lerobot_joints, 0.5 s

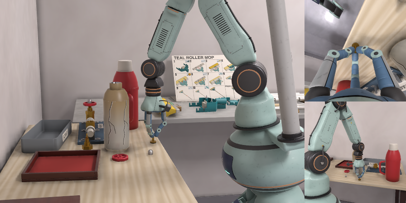R joints 19 14 134 9 23 -31, 298 -111 818, 0 0 -100, 100 7 0, 4, tips 0 -10 146, 9 5 146, -8 4 147. Torso joints 201. Base. Camera 373 1413 1227, -5 -98 -18, -100 5 0
{"j1.pos": 19.0, "j2.pos": 13.7, "j3.pos": 133.6, "j4.pos": 8.9, "j5.pos": 23.2, "j6.pos": -30.7, "grip.pos": 3, "thumb_x.pos": 0.0, "thumb_y.pos": -9.6, "thumb_z.pos": 146.4, "index_x.pos": 9.4, "index_y.pos": 5.2, "index_z.pos": 146.2, "middle_x.pos": -8.1, "middle_y.pos": 4.3, "middle_z.pos": 146.6, "t1.pos": 201.4, "forward.pos": 0.0, "left.pos": 0.0, "turn_left.pos": 0.0}

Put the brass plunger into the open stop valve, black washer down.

{"j1.pos": 19.3, "j2.pos": 8.4, "j3.pos": 132.8, "j4.pos": 7.3, "j5.pos": 29.3, "j6.pos": -29.2, "grip.pos": 0, "thumb_x.pos": 0.0, "thumb_y.pos": -5.5, "thumb_z.pos": 144.4, "index_x.pos": 2.9, "index_y.pos": 1.8, "index_z.pos": 142.3, "middle_x.pos": -0.9, "middle_y.pos": -0.2, "middle_z.pos": 142.1, "t1.pos": 201.5, "forward.pos": 0.0, "left.pos": 0.0, "turn_left.pos": 0.0}
